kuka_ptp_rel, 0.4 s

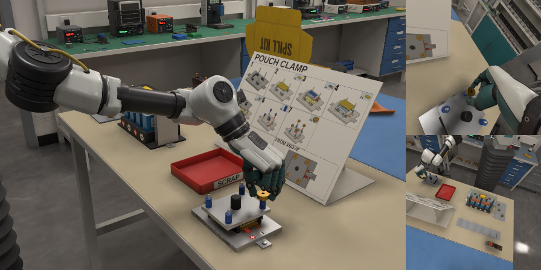R joints -3 63 57 33 -54 69, 276 -804 76, 0 0 -100, 12 -99 0, 13, tips 15 27 125, 15 65 126, 6 44 70, -10 41 62, -22 41 57. Torso joints 415. Base. Camera -400 -1070 514, 79 47 -40, 51 -86 -1

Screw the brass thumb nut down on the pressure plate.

PTP_REL {A1 0.13, A2 -0.06, A3 -0.13, A4 -0.02, A5 0.03, A6 -0.13}
GRIP(10.2)
SET_thumb({thumb_x -16.2, thumb_y 6.1, thumb_z 0.1})
SET_index({index_x 14.4, index_y -5.4, index_z 0.1})
